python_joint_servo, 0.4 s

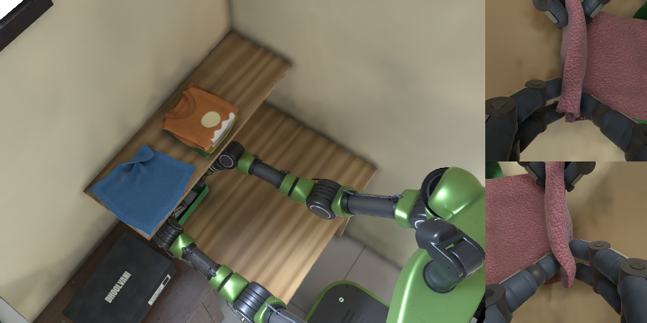R joints -7 42 53 24 -54 -32, 886 -29 943, 84 54 -6, 7 0 100, 7, tips 0 -13 145, 12 10 148, -12 12 147. L joints -4 41 54 26 -56 -35, 886 64 943, 85 -53 -6, -7 0 -100, 6, tips 0 16 145, 12 -7 148, -12 -6 148. Torso joints 550. Base. Camera 194 399 2493, 28 -34 -90, -81 -58 -4
right.servo_j([-0.116, 0.733, 0.924, 0.427, -0.951, -0.554])
right.gripper.move(0.007)
right.move_thumb(0.000, -0.013, 0.145)
right.move_index(0.012, 0.010, 0.148)
right.move_middle(-0.012, 0.012, 0.147)
left.servo_j([-0.062, 0.720, 0.946, 0.462, -0.977, -0.603])
left.gripper.move(0.006)
left.move_thumb(0.000, 0.016, 0.145)
left.move_index(0.012, -0.007, 0.148)
left.move_middle(-0.012, -0.006, 0.148)
torso.move(0.550)
base.move(0.000, 0.000, 0.000)

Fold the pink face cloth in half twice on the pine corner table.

right.servo_j([-0.115, 0.766, 0.852, 0.444, -0.893, -0.583])
right.gripper.move(0.000)
right.move_thumb(0.000, 0.002, 0.139)
right.move_index(0.012, -0.004, 0.142)
right.move_middle(-0.012, 0.000, 0.142)
left.servo_j([-0.061, 0.752, 0.877, 0.478, -0.927, -0.635])
left.gripper.move(0.000)
left.move_thumb(0.000, 0.003, 0.139)
left.move_index(0.012, 0.005, 0.141)
left.move_middle(-0.012, 0.006, 0.142)
